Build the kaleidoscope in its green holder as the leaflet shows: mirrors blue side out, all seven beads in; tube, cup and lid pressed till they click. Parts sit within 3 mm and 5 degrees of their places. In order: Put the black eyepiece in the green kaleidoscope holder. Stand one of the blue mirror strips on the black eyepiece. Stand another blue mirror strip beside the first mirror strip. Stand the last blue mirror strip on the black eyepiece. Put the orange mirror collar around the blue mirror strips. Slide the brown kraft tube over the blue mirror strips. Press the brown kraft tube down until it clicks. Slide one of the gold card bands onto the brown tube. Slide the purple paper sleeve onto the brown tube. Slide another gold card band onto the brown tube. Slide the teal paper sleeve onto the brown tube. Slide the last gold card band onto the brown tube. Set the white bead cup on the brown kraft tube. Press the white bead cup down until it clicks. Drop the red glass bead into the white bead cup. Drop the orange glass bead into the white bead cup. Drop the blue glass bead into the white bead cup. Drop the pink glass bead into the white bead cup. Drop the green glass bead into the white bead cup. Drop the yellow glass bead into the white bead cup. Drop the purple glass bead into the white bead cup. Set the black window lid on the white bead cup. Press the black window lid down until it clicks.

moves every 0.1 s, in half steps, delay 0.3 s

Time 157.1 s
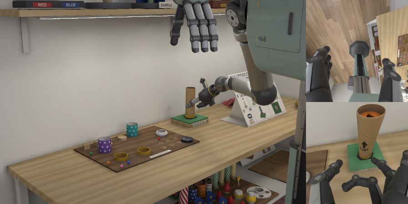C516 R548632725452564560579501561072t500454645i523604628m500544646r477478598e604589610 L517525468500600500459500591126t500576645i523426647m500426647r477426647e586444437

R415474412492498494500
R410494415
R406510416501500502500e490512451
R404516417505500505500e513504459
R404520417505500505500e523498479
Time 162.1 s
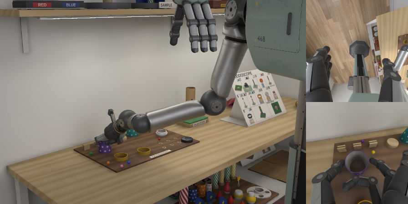C516 R442649632452561562579500562060t500461645i523604628m500539646r477478598e552594592 L517525468500600500459500591126t500576645i523426647m500426647r477426647e586444436

Rm500497500
Rm500497500
Rt500502500m500497500
R502494499m500497500
R505472505t500503501
R514450513
R539442541t500503500e537506537
R563444570502500499500e559506556
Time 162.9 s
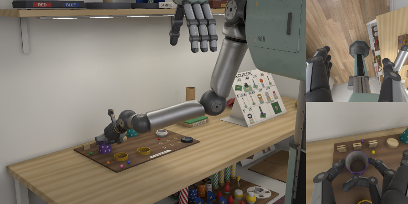C516 R442649632452561562579500562053t500463645i523604628m500535647r477478598e552594592 L517525468500600500459500591126t500576645i523426647m500426647r477426647e586444436

R575446583504500499500e570502557
R576448585e571498553
R576448585504500501500e572494550
R578448584e576488547
R575450583504500499500e572484540
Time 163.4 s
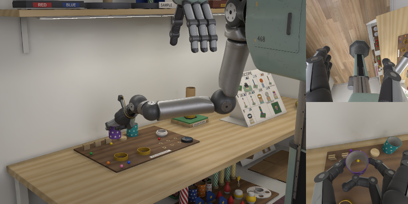C516 R454635646452561563579498562053t500464645i523604628m500535647r477478598e566595602 L517525469500600500459500591126t500576645i523426647m500426647r477426647e587444436

R575448583e569484532
R576448585504502501500e571482524
R576448585504502501500e568482512
R576448585504500501500e561484502
R578448584504500501500e552488494
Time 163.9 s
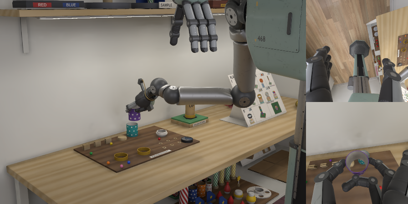C516 R475621670452559565579496561053t500464645i523604628m500535647r477478598e587592614 L517525468500600500459500591126t500576645i523426647m500426647r477426647e586444436

R578450586504500499500e539492491
R578452586504500499500e525494493
R578458586503500497500e515494502
R581462587e510490514
R583468589501498496500e509486526
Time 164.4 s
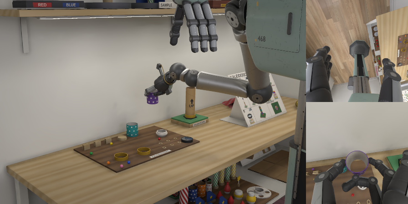C516 R496607694453557568579494560053t500464645i523604628m500535647r477478598e602588615 L517525469500600500459500591126t500576645i523426647m500426647r477426647e586444437

R585476586500498494500e513480538
R588482590500500494500e517474545
R587484588500500492500e517468547
R587488588500500492500e520462548
R584490584500500492500e520460548
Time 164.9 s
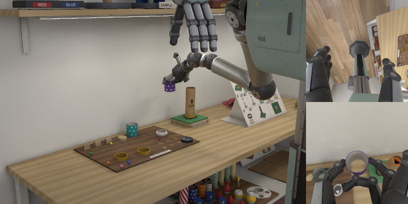C516 R518598718455557568579490561053t500464645i523604628m500535647r477478598e606585620 L517525469500600500459500591126t500576645i523426647m500426647r477426647e586444437

R566502566500500494500e514470536
R545514543499500496500
R524512520
hold
R501498498502502499500
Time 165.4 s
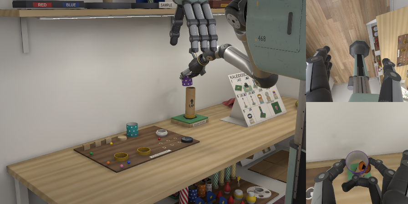C516 R540597741458560568578485561053t500464645i523604628m500535647r477478598e611576632 L517525469500600500459500591126t500576645i523426647m500426647r477426647e586444436

R501498498
hold
hold
hold
hold
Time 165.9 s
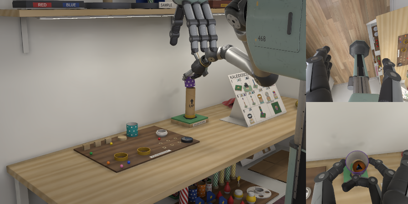C516 R543598744460561568578484560053t500464645i523604628m500535647r477478598e612575632 L517525468500600500459500591126t500576645i523426647m500426647r477426647e586444436

hold
R503498497
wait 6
R502502499505498495500
R501508502510498491500
R500512500508500492500
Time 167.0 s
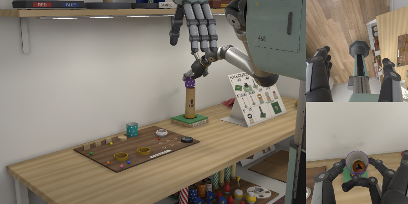C516 R543598744460561568578484560053t500464645i523604628m500535647r477478598e612575632 L517525469500600500459500591126t500576645i523426647m500426647r477426647e586444436

R500512500
R503506503502500499500
R510502506
R512500505496500507500
R512500505489500513500
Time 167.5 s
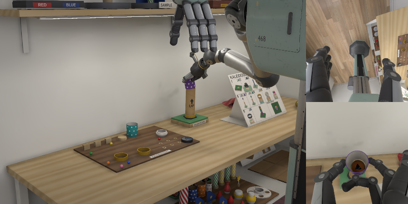C516 R542601744463560571577477560053t500464645i523604628m500535647r477478598e612575631 L517525468500600500459500591126t500576645i523426647m500426647r477426647e586444436

R510500506488500516500
R510500506488500516500
R510502506489500513500
R509502504491500511500
R507504502492500508500
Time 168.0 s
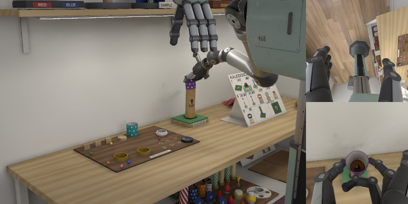C516 R544602746457560567578488561053t500464645i523604628m500535647r477478598e611575632 L517525469500600500459500591126t500576645i523426647m500426647r477426647e586444436

R504508501495500505500
R504510499497500503500
R504510499499500502500
R502506499
hold
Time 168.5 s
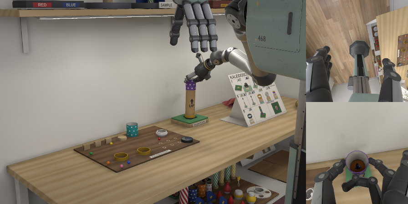C516 R545604747452561563579499561053t500464645i523604628m500535647r477478598e610575634 L517525469500600500459500591126t500576645i523426647m500426647r477426647e586444436

hold
hold
hold
R504522499
R504548499
R502564499
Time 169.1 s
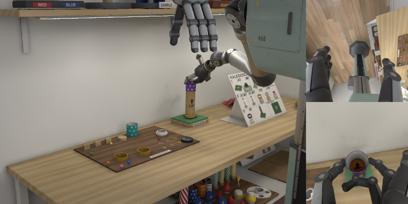C516 R545606747451561562579500562053t500464645i523604628m500535647r477478598e610575634 L517525469500600500459500591126t500576645i523426647m500426647r477426647e586444436

R502572499
R502576501
R502576501
R502570499
R502564499
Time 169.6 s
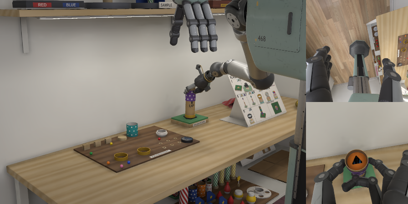C516 R545622747451561562579500562053t500464645i523604628m500535647r477478598e607578631 L517525469500600500459500591126t500576645i523426647m500426647r477426647e586444436

R504548499
R504526499
R502512499
hold
hold
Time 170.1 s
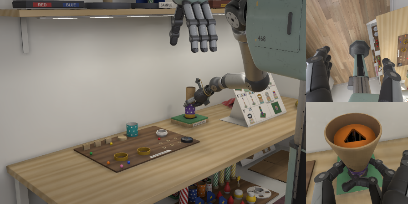C516 R545639747451561562579500562053t500464645i523604628m500535647r477478598e602580631 L517525469500600500459500591126t500576645i523426647m500426647r477426647e586444436

hold
Rt500493500m500504500
hold
Rt500493500
Rt500493500m500504500
Rm500504500
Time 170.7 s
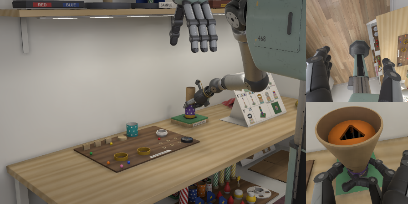C516 R545640747451561562579500562056t500462645i523604628m500536647r477478598e602580631 L517525469500600500459500591126t500576645i523426647m500426647r477426647e586444436

Rm500504500
Rm500504500
Rm500504500
hold
hold
hold
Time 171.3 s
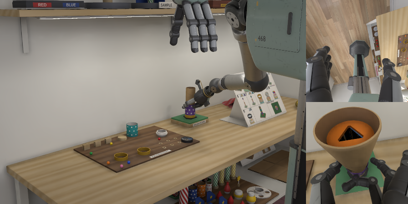C516 R545640747451561562579500562071t500454645i523604628m500543647r477478598e602580631 L517525469500600500459500591126t500576645i523426647m500426647r477426647e586444436

R517482481
R530464460e543506461
R534454443e552508448
R522452431498500501500
R485464417495498497500
R444478406493496496500
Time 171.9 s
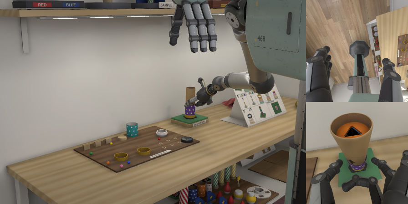C516 R549635741452561562579500561072t500454645i523604628m500544647r477478598e606581627 L517525469500600500459500591126t500576645i523426647m500426647r477426647e586444436

R422486401492496494500
R421488402490496494500
R421488402491496496500
R425488403493498496500
R424488401492498494500e476516465
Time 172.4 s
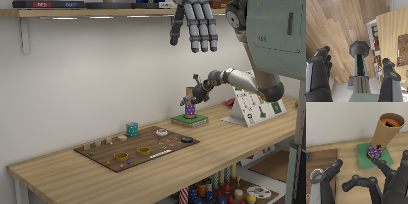C516 R538627717453567558578500563073t500454645i523604628m500544647r477478598e611586611 L517525469500600500459500591126t500576645i523426647m500426647r477426647e586444437

R424490401490496494500e475514470
R424494401493496496500e476514467
R426500398495496497500e484512465
R431508395496496499500e500504469
R437516395498496501500e514496484
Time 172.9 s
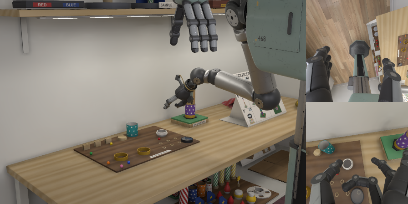C516 R517625690455573551576501565073t500454645i523604628m500544647r477478598e605591600 L517525468500600500459500591126t500576645i523426647m500426647r477426647e586444437

R443526393501494502500e521492500
R446536390503494503500
R454544395507496504500
R460552395508498506500
R469552403510498507500
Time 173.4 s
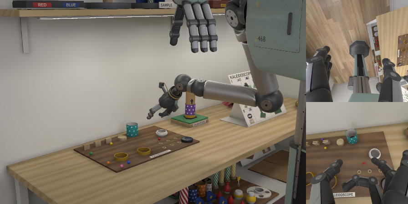C516 R498630661453574548573502568073t500454645i523604628m500544647r477478598e606592594 L517525468500600500459500591126t500576645i523426647m500426647r477426647e586444437

R475554410510498507500
R481550426510498507500
R486540444508498508500e487504485
R495522468e493502504
R500506492
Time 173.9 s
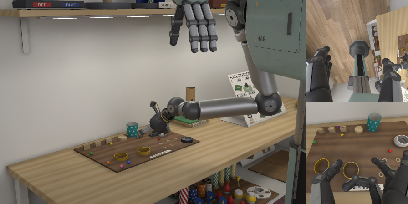C516 R487644634448567552571500571073t500454645i523604628m500544647r477478598e603593588 L517525468500600500459500591126t500576645i523426647m500426647r477426647e586444437

R502500499500500500500
hold
hold
hold
R501498502
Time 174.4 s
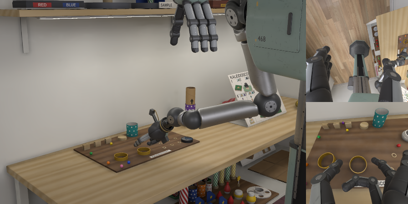C516 R486648628446564554570500571073t500454645i523604628m500544647r477478598e601593586 L517525468500600500459500591126t500576645i523426647m500426647r477426647e586444436

hold
hold
hold
hold
R501498502
hold
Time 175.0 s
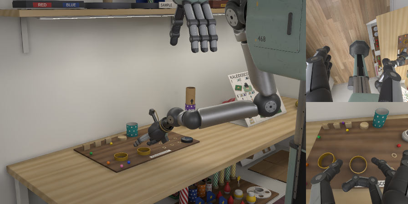C516 R486648628446564554570500571073t500454645i523604628m500544647r477478598e601593586 L517525468500600500459500591126t500576645i523426647m500426647r477426647e586444436

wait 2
R501522504
R502544508
R502548506
R501538504
R502522501
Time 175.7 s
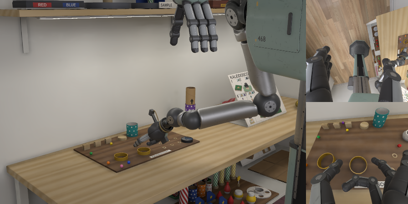C516 R486650629446564554570500571073t500454645i523604628m500544647r477478598e601594586 L517525468500600500459500591126t500576645i523426647m500426647r477426647e586444436

hold
hold
Rt500506500m500496500
Rt500507500
Rm500496500
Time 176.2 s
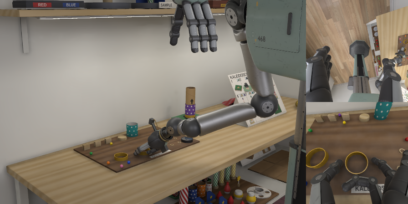C516 R486659629446564554570500571073t500454645i523604628m500544647r477478598e599594587 L517525468500600500459500591126t500576645i523426647m500426647r477426647e586444436

Rt500506500m500496500
Rt500507500m500496500
Rm500496500
Rt500505499m500496500
Rm500496500
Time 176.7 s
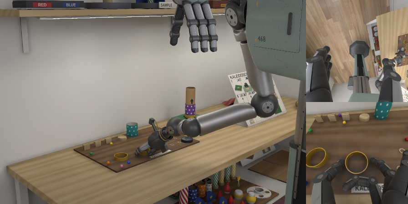C516 R486659629446564554570500571062t500460645i523604628m500540647r477478598e599594587 L517525468500600500459500591126t500576645i523426647m500426647r477426647e586444436

Rt500501499m500496500
Rt500498499
Rt500497499m500496499
Rt500496500m500496500
R500496500t500496500m500496499
R500486500t500498501
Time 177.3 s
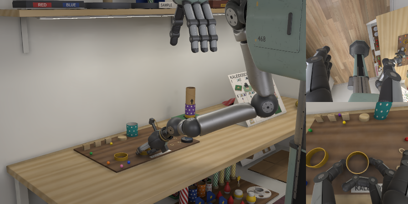C516 R486659629446564554570500571054t500464645i523604628m500536647r477478598e599594587 L517525468500600500459500591126t500576645i523426647m500426647r477426647e586444436

R502476499t500500501m500497500
R502470501t500502501
R502472501t500503501m500499501
R502484499t500504500m500500501
R502494499t500505499m500501500
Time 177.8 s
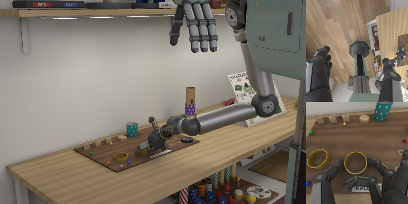C516 R486656629446564554570500571055t500459645i523604628m500532646r477478598e600594586 L517525468500600500459500591126t500576645i523426647m500426647r477426647e586444436

Rt500505499
Rm500502499
hold
Rm500499499
hold
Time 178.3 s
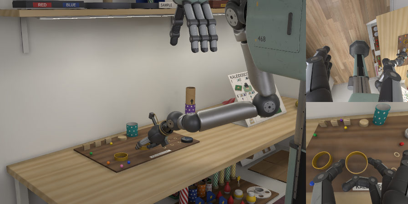C516 R486653629446564554570500571053t500463645i523604628m500534647r477478598e600594586 L517525468500600500459500591126t500576645i523426647m500426647r477426647e586444436

hold
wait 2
R511482524e510496520
R525466551499502498500e522492533
R537456579499504496500e530488539
R546446597499506496500e536484546
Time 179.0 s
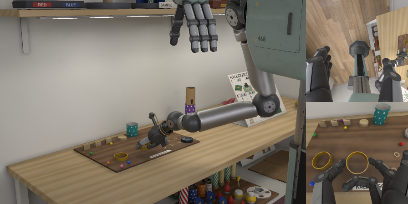C516 R486653629446564554570500571053t500464645i523604628m500535646r477478598e600594586 L517525468500600500459500591126t500576645i523426647m500426647r477426647e586444436

R548440603499506496500e537480552
R545442602499506496500e535478550
R548440605499506496500
R548440603499506496500
R547442601499506498500
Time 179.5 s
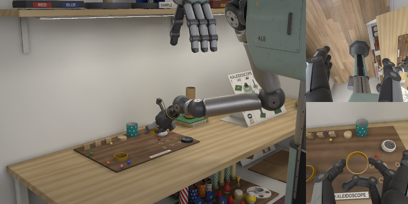C516 R496640651450566556573498568053t500464645i523604628m500535646r477478598e609590598 L517525468500600500459500591126t500576645i523426647m500426647r477426647e586444436

R548440605499506498500
R548442603499506496500e499492534
R547442601499506496500e486496537
R547444601499506496500e476498540
R550444604501506496500e470496550
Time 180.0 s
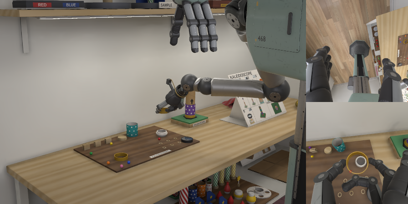C516 R509624680455568558577496564053t500464645i523604628m500535646r477478598e616585607 L517525468500600500459500591126t500576645i523426647m500426647r477426647e586444436

R553450606501508496500e476488556
R555458607503512495500e483482557
R558470604505514495500e493476550
R561478605509518495500e502474545
R563488605512520497500e509470541
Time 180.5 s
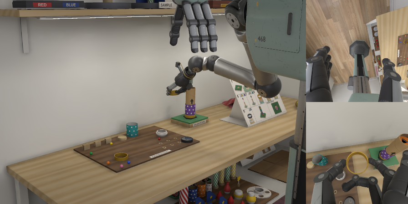C516 R522610709462570561581493558053t500464645i523604628m500535646r477478598e610583620 L517525469500600500459500591126t500576645i523426647m500426647r477426647e586444437

R561496599512520497500e510470537
R551508579512516497500e510476528
R535518550508510498500e507486517
R519514524
R505502505502502499500
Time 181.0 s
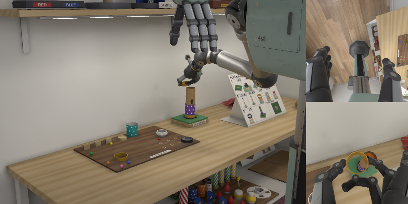C516 R538605739476566571589486543053t500464645i523604628m500535646r477478598e611575632 L517525469500600500459500591126t500576645i523426647m500426647r477426647e586444436

hold
R503498497502500499500
hold
hold
hold
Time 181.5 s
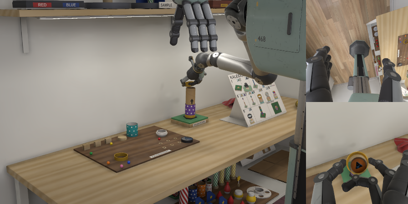C516 R543608746480564574591484538053t500464645i523604628m500535646r477478598e611573635 L517525468500600500459500591126t500576645i523426647m500426647r477426647e586444436

hold
R501498498
hold
R503498497
hold
hold
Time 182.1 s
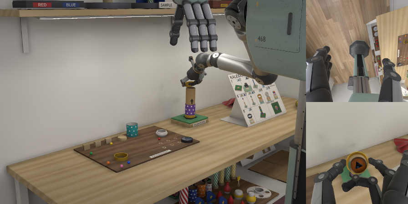C516 R543608746480564575591483538053t500464645i523604628m500535646r477478598e612573634 L517525469500600500459500591126t500576645i523426647m500426647r477426647e586444437

hold
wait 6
R502508499502500493500
R504516501504500486500
R509512504
R512504505
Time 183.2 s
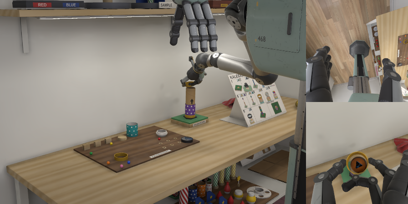C516 R543608745480563575591483538053t500464645i523604628m500535646r477478598e612573634 L517525469500600500459500591126t500576645i523426647m500426647r477426647e586444437

R511500503498500507500
R509500502494500514500
R508502500491500519500
R506502500491500519500
R504504501494500516500e495506495
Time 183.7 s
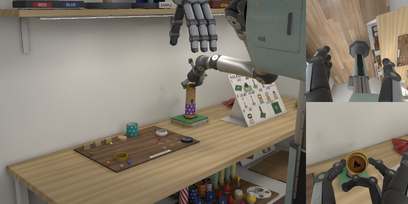C516 R545611746482564575590481538053t500464645i523604628m500535646r477478598e613573635 L517525469500600500459500591126t500576645i523426647m500426647r477426647e586444437

R504504501496500514500
R504504499495500512500
R501506498496500507500
R502510499499500504500
R502510499
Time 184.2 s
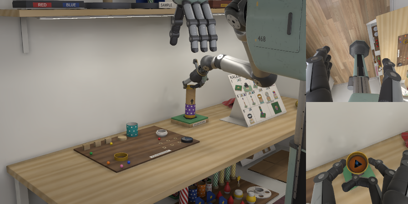C516 R545612747472565571592497539053t500464645i523604628m500535646r477478598e610575633 L517525469500600500459500591126t500576645i523426647m500426647r477426647e586444436

R502506499
hold
hold
hold
hold
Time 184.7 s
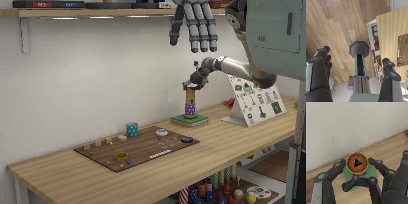C516 R545615747470565570592500539053t500464645i523604628m500535646r477478598e610577632 L517525469500600500459500591126t500576645i523426647m500426647r477426647e586444437

R502526499
R502556499
R502572499
R502570499e489506497
R504554499e492502500
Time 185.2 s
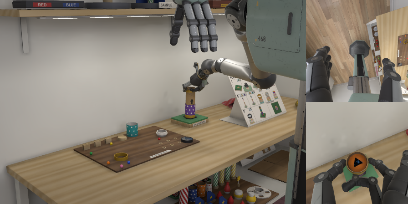C516 R545619747470565570592500539053t500464645i523604628m500535646r477478598e609577631 L517525468500600500459500591126t500576645i523426647m500426647r477426647e586444437

R504536499e492504500
R502516499
hold
hold
hold
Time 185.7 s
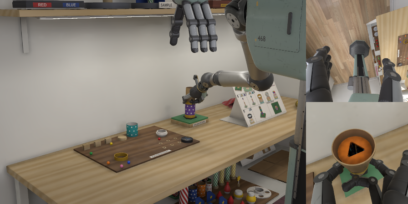C516 R545634747470565570592500539053t500464645i523604628m500536646r477478598e606579630 L517525469500600500459500591126t500576645i523426647m500426647r477426647e586444436

Rt500493500m500504500
hold
Rm500504500
Rt500493500m500504500
Rm500504500
Rm500504500
hold
